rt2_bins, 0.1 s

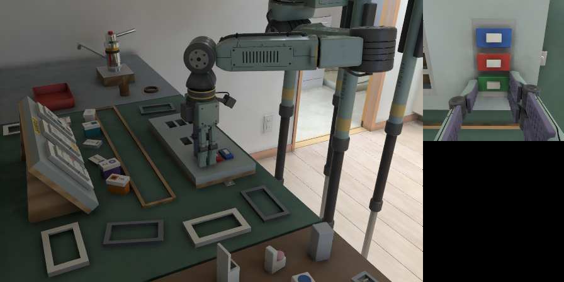R 593 189 51, 0 0 -100, 0 100 0, 42. Base. Camera 946 974 540, -38 -80 -47, -90 43 0

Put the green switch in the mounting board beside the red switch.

0 128 128 131 128 128 128 191 128 128 128
